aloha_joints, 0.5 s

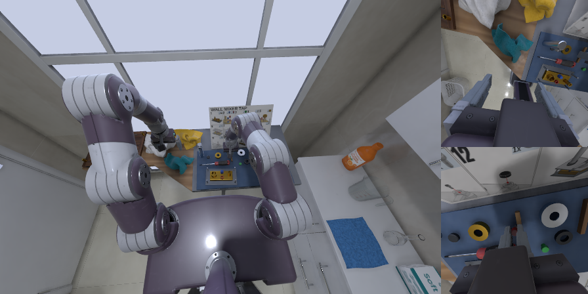R joints -10 68 23 65 -1 23 11, 505 -112 42, 1 0 -100, -1 -100 0, 14. L joints 4 30 6 113 0 31 -5, 430 216 289, -1 0 -100, 0 -100 0, 94. Torso joints 928. Base. Camera 13 -5 920, 53 -5 -84, -9 -100 0
[0.074, 0.517, 0.112, 1.970, 0.005, 0.545, -0.079, 1.00, -0.174, 1.195, 0.401, 1.131, -0.009, 0.401, 0.195, 0.14, 0.928, 0.000, 0.000, 0.000]

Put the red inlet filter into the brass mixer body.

[0.075, 0.517, 0.113, 1.971, 0.006, 0.544, -0.080, 1.00, -0.257, 0.828, 0.525, 1.474, -0.019, 0.302, 0.470, 0.08, 0.928, 0.000, 0.000, 0.000]
